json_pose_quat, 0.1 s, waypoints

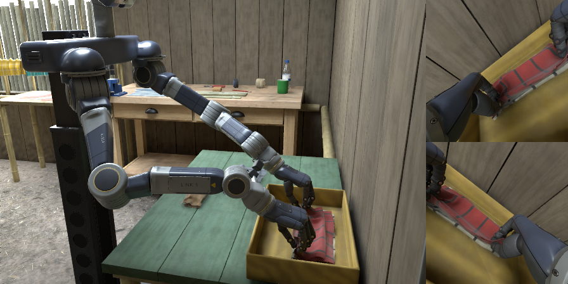R 673 -265 43, 20 9 -98, 97 8 21, 1, tips 15 38 124, 20 51 126, 4 58 124, -13 50 122, -28 52 109. L 678 -72 44, 20 -9 -97, -97 10 -21, 0, tips 14 -39 124, 18 -54 126, 4 -53 124, -13 -48 122, -28 -50 109. Base. Camera 681 -1103 580, -25 92 -30, 97 25 -2
{"right": {"position": [0.673, -0.265, 0.043], "rotation": [0.042, 0.670, 0.734, 0.103], "gripper": 0.001, "thumb": [0.015, 0.038, 0.124], "index": [0.020, 0.051, 0.126], "middle": [0.004, 0.058, 0.124], "ring": [-0.013, 0.050, 0.122], "little": [-0.028, 0.052, 0.109]}, "left": {"position": [0.678, -0.072, 0.044], "rotation": [0.047, -0.664, 0.739, -0.102], "gripper": 0.000, "thumb": [0.014, -0.039, 0.124], "index": [0.018, -0.054, 0.126], "middle": [0.004, -0.053, 0.124], "ring": [-0.013, -0.048, 0.122], "little": [-0.028, -0.050, 0.109]}, "base": [0.000, 0.000, 0.000]}

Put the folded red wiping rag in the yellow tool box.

{"right": {"position": [0.674, -0.264, 0.044], "gripper": 0.042, "thumb": [0.015, 0.015, 0.124], "index": [0.021, 0.075, 0.126], "middle": [0.004, 0.076, 0.125], "ring": [-0.012, 0.073, 0.121], "little": [-0.028, 0.076, 0.109]}, "left": {"position": [0.679, -0.073, 0.043], "rotation": [0.049, -0.665, 0.738, -0.102], "gripper": 0.044, "thumb": [0.015, -0.014, 0.124], "index": [0.021, -0.079, 0.125], "middle": [0.004, -0.073, 0.125], "ring": [-0.013, -0.075, 0.123], "little": [-0.028, -0.079, 0.109]}}
